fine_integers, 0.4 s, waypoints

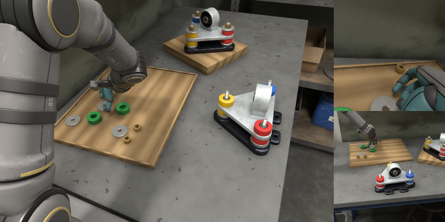R 455 195 21, -29 28 -92, 70 71 0, 32, tips 13 9 91, 13 70 92, 5 37 62. Base. Camera 12 -246 516, 66 34 -67, 41 -91 -6
45488,19541,2122,-10483,-25417,-2193,3205,1304,865,9104,1278,7009,9201,517,3652,6221,0,0,0

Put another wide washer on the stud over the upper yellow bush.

45572,19548,1173,-10474,-25428,-2196,2809,1303,1365,9004,1280,6511,9101,513,3676,6290,-14,-6,-3
